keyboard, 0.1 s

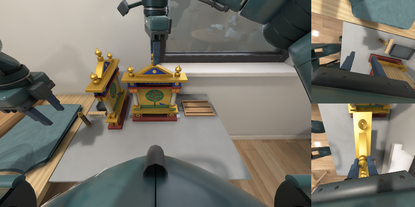R -3 154 373, -1 100 0, -22 0 97, 23. L -328 262 207, 0 100 0, -1 0 100, 48. Base. Head 0 46. Camera 492, 0 72 70, 100 0 0

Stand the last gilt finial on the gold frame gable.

R> x9
